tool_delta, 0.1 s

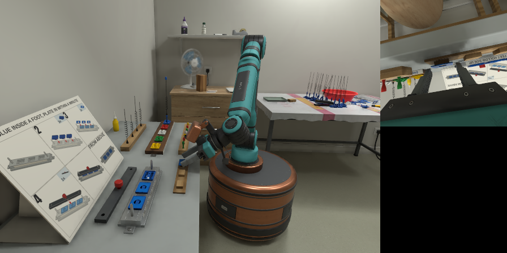R -15 402 755, -83 55 3, -3 1 -100, 59. Base. Camera 434, 0 33 94, 100 -1 0

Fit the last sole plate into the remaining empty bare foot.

R501500503 B500500500
